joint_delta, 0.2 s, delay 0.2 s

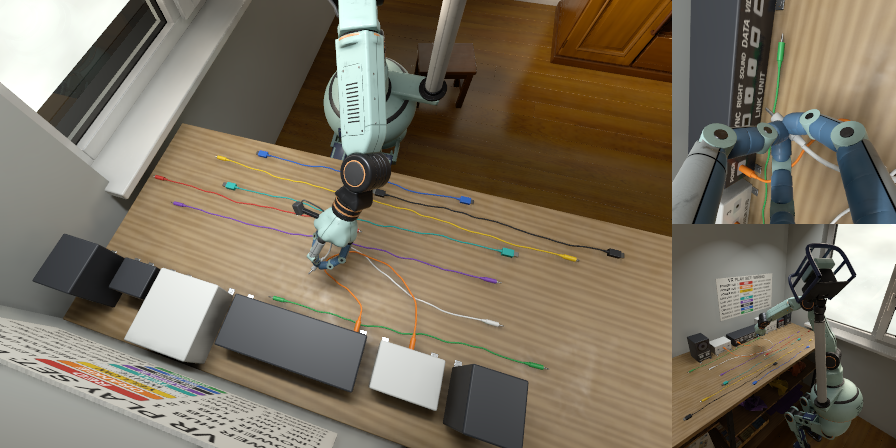R joints -18 12 103 124 -35 84, 578 68 891, 56 -27 -78, -70 34 -63, 0, tips 0 -3 141, 9 2 144, -9 2 144. Torso joints 97. Base. Camera 789 226 1649, -38 -18 -91, -31 95 -6

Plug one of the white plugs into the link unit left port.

R493549482513633358524t500516488i470486474m530486475
